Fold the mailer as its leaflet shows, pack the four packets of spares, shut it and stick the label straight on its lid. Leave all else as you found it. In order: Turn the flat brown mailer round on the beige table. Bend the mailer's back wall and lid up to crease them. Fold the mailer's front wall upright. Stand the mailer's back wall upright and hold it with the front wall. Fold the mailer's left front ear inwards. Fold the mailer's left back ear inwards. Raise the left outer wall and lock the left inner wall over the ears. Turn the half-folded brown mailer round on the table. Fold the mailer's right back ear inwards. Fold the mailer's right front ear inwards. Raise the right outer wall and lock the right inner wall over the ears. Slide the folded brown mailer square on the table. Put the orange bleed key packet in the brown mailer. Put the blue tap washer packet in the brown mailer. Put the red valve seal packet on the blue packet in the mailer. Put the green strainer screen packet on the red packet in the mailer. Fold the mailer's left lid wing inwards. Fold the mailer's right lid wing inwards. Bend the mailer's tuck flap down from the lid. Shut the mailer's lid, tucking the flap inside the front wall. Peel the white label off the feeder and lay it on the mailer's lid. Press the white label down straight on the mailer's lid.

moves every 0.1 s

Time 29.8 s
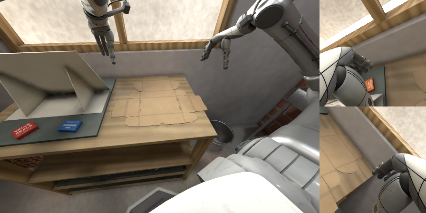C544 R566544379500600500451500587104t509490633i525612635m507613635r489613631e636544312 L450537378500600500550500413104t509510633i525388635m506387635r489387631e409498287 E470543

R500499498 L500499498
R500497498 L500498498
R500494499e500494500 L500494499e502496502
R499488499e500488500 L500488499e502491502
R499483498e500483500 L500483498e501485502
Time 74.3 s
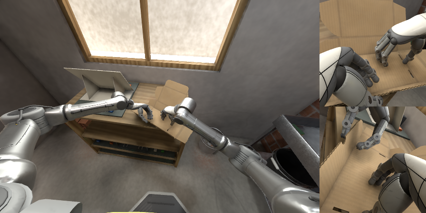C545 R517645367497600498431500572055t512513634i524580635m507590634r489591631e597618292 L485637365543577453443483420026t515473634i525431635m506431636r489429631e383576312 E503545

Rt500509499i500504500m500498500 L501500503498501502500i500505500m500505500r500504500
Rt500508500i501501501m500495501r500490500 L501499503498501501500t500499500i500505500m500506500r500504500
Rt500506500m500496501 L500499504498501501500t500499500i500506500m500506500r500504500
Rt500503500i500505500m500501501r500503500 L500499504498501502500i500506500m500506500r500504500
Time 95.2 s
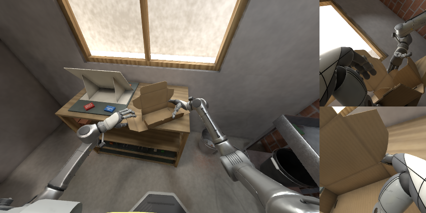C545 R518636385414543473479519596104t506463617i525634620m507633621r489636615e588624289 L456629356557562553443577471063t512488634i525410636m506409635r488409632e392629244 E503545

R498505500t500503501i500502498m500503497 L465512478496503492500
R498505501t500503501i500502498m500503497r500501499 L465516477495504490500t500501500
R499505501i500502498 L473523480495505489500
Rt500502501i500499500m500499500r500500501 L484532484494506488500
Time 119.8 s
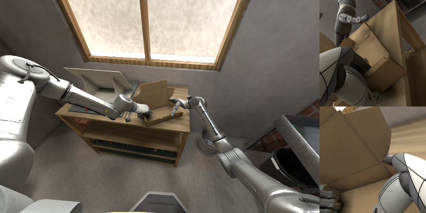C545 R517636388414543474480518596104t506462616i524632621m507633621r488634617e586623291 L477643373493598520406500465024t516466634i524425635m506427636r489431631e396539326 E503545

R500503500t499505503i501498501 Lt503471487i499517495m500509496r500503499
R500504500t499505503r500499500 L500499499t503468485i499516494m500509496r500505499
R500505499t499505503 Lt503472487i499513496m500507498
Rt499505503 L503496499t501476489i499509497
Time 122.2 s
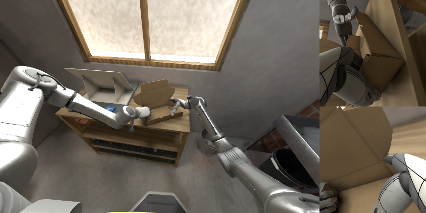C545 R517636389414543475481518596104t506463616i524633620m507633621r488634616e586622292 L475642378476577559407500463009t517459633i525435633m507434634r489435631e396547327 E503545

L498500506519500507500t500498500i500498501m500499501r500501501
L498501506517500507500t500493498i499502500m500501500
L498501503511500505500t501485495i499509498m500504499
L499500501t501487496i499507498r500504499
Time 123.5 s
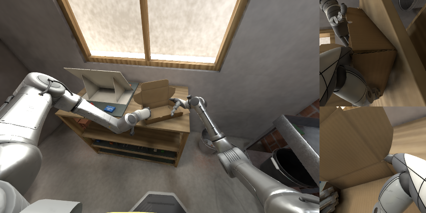C545 R517636390413543475482519597104t506463617i523634619m507633621r488636616e586622292 L474641383472559576406499466006t517458633i525436634m507436634r489436632e399553328 E503545

Lt500490497
Lt500490497
L500499502t500490497
Lt500490497
L500500502t500490497
L500502501503500501500t500490497
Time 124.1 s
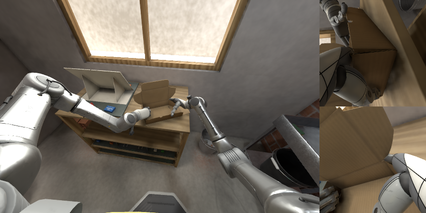C545 R517636390413543476482518597104t506463617i523634619m507633621r488636615e586623292 L473642384474559577405500468006t517458633i525437634m507436634r489436632e398553328 E503545

L501504501505500502500t500490497
L501506500506500502500t500490497e507509503
L501508499507500502500t500490496
L500510499508500503500t500489496
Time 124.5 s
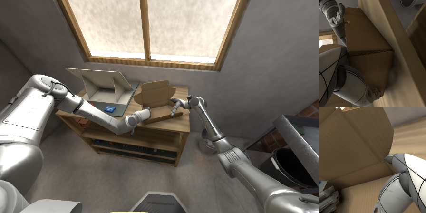C545 R517636390413543476482518597104t506463617i523634619m507633621r488637615e585623292 L474642384472553580406501467006t517459634i524437634m507437634r489437631e400555329 E503545

L500512499508500504500t501489496m500501500
L499513499508501504500t501488496
L499514499t501488496
Lt501488496
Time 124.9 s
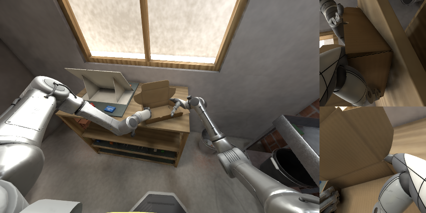C545 R517636390413543476482518597104t506464617i524634619m507633621r489637615e585623293 L474642384471551581406500467006t517460633i524438634m507437634r489437631e400556330 E503545

L499514499508501503500t501488496
L499513499t501488496
Lt501488496
Lt501491497
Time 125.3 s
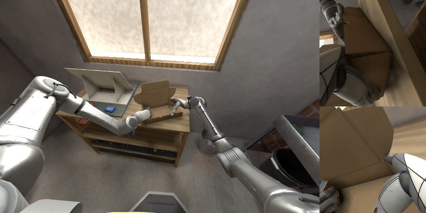C545 R517636390413543475482518597104t506464617i523634619m507633621r489637615e585623293 L474642384471552581406501466006t517460633i524438634m507437634r488437631e400556330 E503545

Lt500497499r500501500
Lt500501500i500499500m500499500r500499500
hold
Li500498500m500498500r500498500
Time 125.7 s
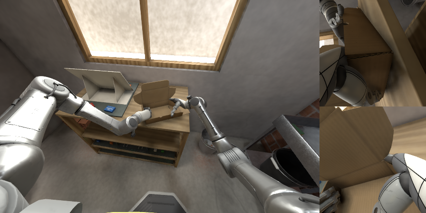C545 R517636390413543475482518597104t506464617i524634619m507633621r489637615e585623292 L474642384472552581406501467010t516463634i524437634m507436634r488436631e400557329 E503545

Lt500499499i500498500m500498500r500498500
Lt500501499i500496500m500496500r500496500
Lt499507500i500492501m500493501r500492500
Lt498511500i500490501m500491501r500490500
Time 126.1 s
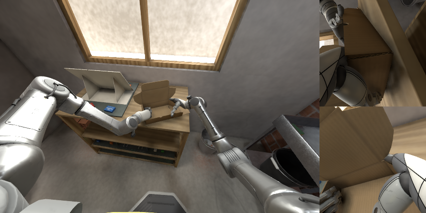C545 R517636390413543476481518597104t506464617i524634619m507633621r489637615e585623292 L474642384472551581406501467021t516468634i524431634m507430635r488430631e400557329 E503545

Li500492501
Lt499504500i500496501m500496500r500496500
hold
hold
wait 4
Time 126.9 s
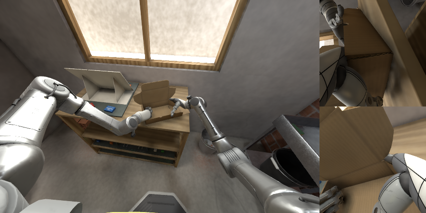C545 R517636390413543475481517597104t506464617i524634619m507633621r489637615e585623292 L474642384472551581406501467033t515474634i524425635m507425635r488424631e400557329 E503545

L496509501504500502500
L496506502500500501500
L497501503498501500500
L497496503496501499500i501500500
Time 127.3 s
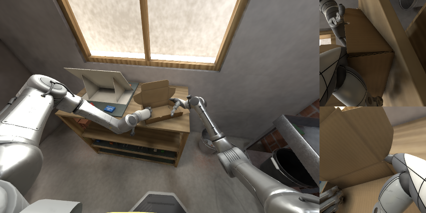C545 R517636390413543475481519596104t506464617i524633620m507633621r489636616e585622292 L474642384473557578405500467033t515474634i524425635m507425635r488424631e399555328 E503545

R498504497t500507504i501494504m500497502r500498501 L498494501493500498500e498487500
L501494496489500496500e498484500
L503496494486500495500e498483500
L503498493483500494500
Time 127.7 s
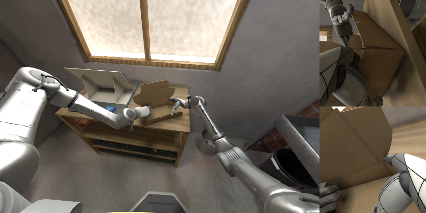C545 R516636389414543474480518596104t506465618i525631622m507630623r489635616e586622292 L474641382476569569405500467033t515474634i525425635m507425635r488424631e397548328 E503545

L503499493482500494500
L503498494483500494500
L503499494483500494500
L504499494482500494500
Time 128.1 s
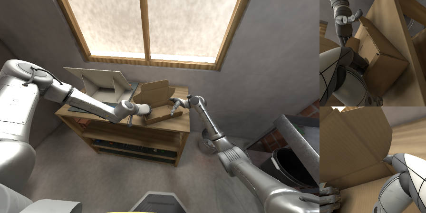C545 R516635389414543474480518596104t506465618i525631622m507630623r489635616e586622292 L476641379483585549405500468033t515474634i525425635m507425635r488424631e396542327 E503545

L503500494482500494500
L503499494484500494500
L502499496490500496500
L501499498496500498500
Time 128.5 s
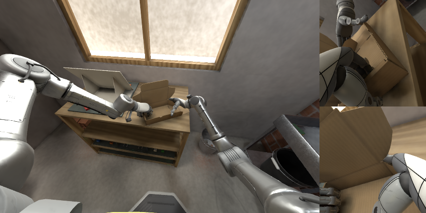C545 R516635389414543474480518596104t506465618i525631622m507630623r489635616e586622292 L477641376490595530405500468033t515474634i525425635m507425635r488424631e396538327 E503545

L500500499
hold
hold
Le497505499
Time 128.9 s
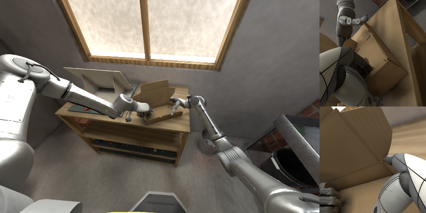C545 R516635389414543474480518596104t506465618i525631622m507630623r489635616e586622292 L477641376490595529405500468033t515474634i525425635m507425635r488424631e396538327 E503545

L501500500e492515496
Le487521494
Le488523492
Le488527491
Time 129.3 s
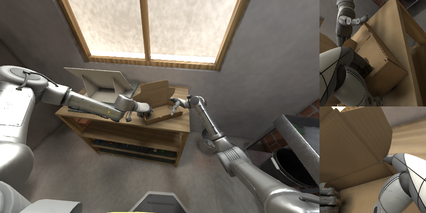C545 R516635389414543474480518596104t506465618i525630622m507630623r489635616e586622292 L477642376490595529405500468033t515474634i525425635m507425635r488424631e392545324 E503545

Re499501498 Le487530489
Le488535488
Le489537487
Le491537486
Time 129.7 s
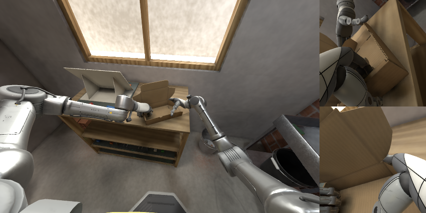C545 R516636389414543473480518596104t506465618i525630622m507630623r489635616e586622292 L477642376490595529405500468033t515474634i525425635m507425635r488424631e386558319 E503545

Le493542484
Le496546483
Le499545483
Le502531489
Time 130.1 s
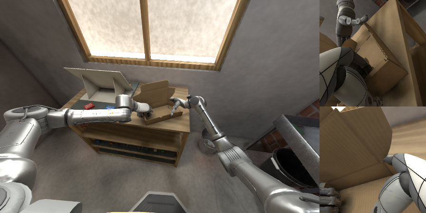C545 R517636389414543473480518596104t506465618i525630622m507630623r489635616e586622293 L477642376491595529405500468033t515474634i525425635m507425635r488424631e384575312 E503545

hold
hold
hold
R503502500499500501500 L499499499t500498500i500503500m500503500r500503500
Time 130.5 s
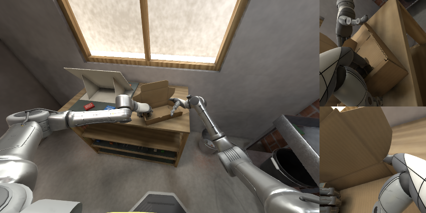C545 R516636389414543473480518596104t506465618i525630622m507630623r489635616e586622293 L477642376490595529405500468033t515474634i525425635m507425635r488424631e384579311 E503545

R506499503496500500500 Lt501496500i500505500m500504500r500505500
R508496505495500500500 L499499498500499500500i500505500m500505500r500505500
R510493506494501499500t499505503i500497502m500499501 L499499498i500505500m500505500r500505500
R514492506494501499500t499503502 Lt500498501i500505500m500505500r500505500
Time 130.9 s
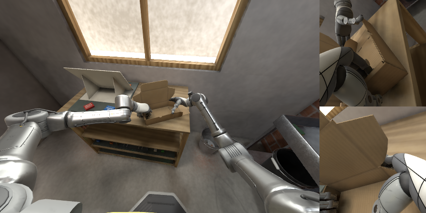C545 R520634391414542470481528594104t507471622i525627624m507629623r489635616e587619295 L477642376490595529406500467023t515470634i525431635m507431635r488431631e383578310 E503545

R520492507495501499500t499503502i500498502m500498502 L499499499500501500500t500498501i500505500m500505500r500505500
R532495509496501499500t499504502i500498502 L499498501500503500500t501496500i500505500m500505500r500505500
R544496511497501498500t500496499i500503499m500501500r500499501 L499498502500505500500t501495500i500505500m500505500r500505500
R549495510498502497500t500500502i500500501m500498503r500496504 L499498503500507500500t501495500i500506500m500505500r500505500
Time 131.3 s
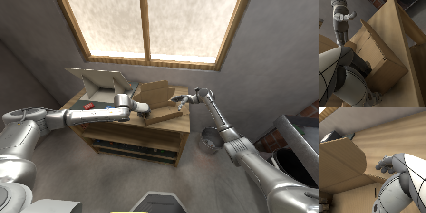C545 R531633395414541469482533593104t507473623i525626625m507628625r489634617e592613299 L476642376491595529404500471014t516466634i525437636m507437635r488436631e383576310 E503545

R546495505499503496500t500505503i500496504m500494505r500492506 L499498504500509500500t501495500i500506500m500505500r500505500
R533493490504505493500t501510505i500491507m500490507r500490508 L499498506500512500500t501495500i500506500m500505500r500505500
R517492481506505492500t501509503i500489506m500489506r500489508 L499498505500511501500t500499500i499501499m500505500r500505500
R505495485504503495500t501508504i500489506m500489506r500489507 L500498502t501489497i498507497m499502499r500506500
